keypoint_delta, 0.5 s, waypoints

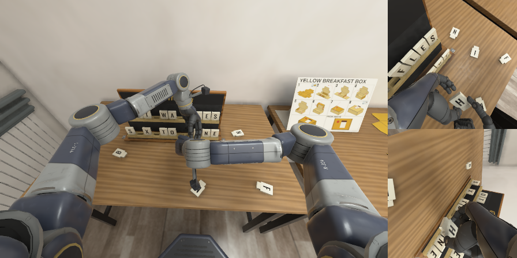R -3 487 353, 43 65 62, -90 32 28, 23, tips 14 21 124, 15 73 125, 6 45 64, -10 43 56, -22 42 51. L 2 465 395, 0 65 -76, -43 -68 -59, 42, tips 15 -18 124, 24 -76 126, 6 -76 126, -10 -40 67, -21 -39 59. Base. Camera 1418, 0 72 69, 100 0 0

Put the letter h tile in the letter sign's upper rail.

R499500500487505505515495496t501508499i501492499m500500500r500499500l501499499 L497508482502503503498497498t500499500i500500500m500500500r500501499l500500500 B500500500
